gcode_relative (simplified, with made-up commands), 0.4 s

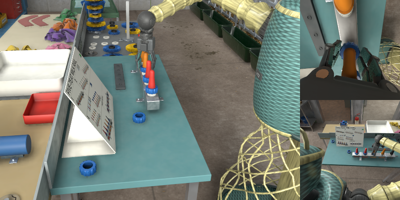R 640 -358 110, 0 0 -100, -96 27 0, 58. Base. Camera 639 1053 717, -1 -87 -50, -100 1 2

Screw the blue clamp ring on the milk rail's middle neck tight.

G91 G1 X0.1 Y-0.7 Z0.2 A0.0 B0.0 C36.2 S63.6
